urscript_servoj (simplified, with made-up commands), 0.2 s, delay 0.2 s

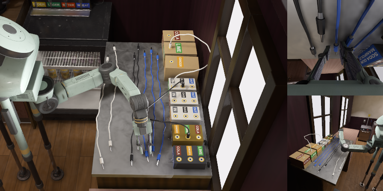R joints -35 92 71 101 82 79 -166, 739 -241 29, 15 -47 -87, 98 16 8, 27. Torso joints 608. Base. Camera 693 -1164 1433, 2 67 -74, 100 0 3
servoj([-0.6046, 1.6045, 1.2444, 1.7686, 1.4344, 1.3733, -2.9015])
rq_move(198)
set_torso([0.608])
set_base([0.000, 0.000, 0.0000])

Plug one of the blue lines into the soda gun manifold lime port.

servoj([-0.6082, 1.6070, 1.2544, 1.7807, 1.4502, 1.3673, -2.9173])
set_base([0.000, 0.000, 0.0001])
